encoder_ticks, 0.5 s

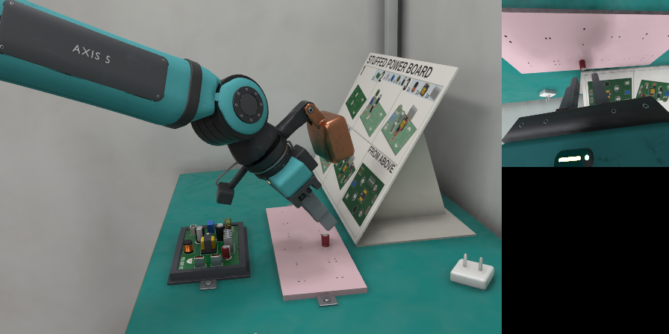R joints -8 3 112 -18 31 28, 782 70 57, 58 -7 -81, 13 99 0, 25. Camera 430 -477 344, 38 88 -29, 90 -42 -8
1954,2084,3320,1849,2403,2365,25

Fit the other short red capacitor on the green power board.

1953,2087,3324,1839,2398,2377,25
